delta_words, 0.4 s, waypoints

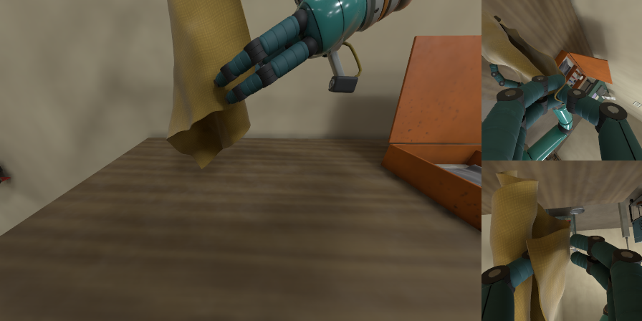R -9 13 236, -85 53 6, -8 -1 -100, 20, tips 0 -20 145, 12 18 146, -12 18 146. L -78 -262 299, 65 70 29, 50 -68 53, 0, tips 0 1 142, 12 -5 145, -12 -5 145. Base. Head 0 28. Camera 271, 0 47 88, 100 0 0

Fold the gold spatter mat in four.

R close 7t500504500i500496500m500496500 L right 0t500484490i500517491m500516491 B500500500
